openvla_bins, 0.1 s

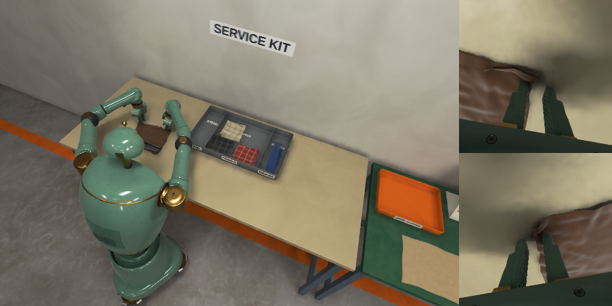R -403 -169 1714, -34 51 79, -23 77 -59, 20. L -575 -213 1737, -2 67 74, 24 -72 65, 20. Base. Camera 1287, 7 -62 -78

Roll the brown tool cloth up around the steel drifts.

128 127 122 127 131 126 60 127 125 122 130 128 128 61 128 128 128
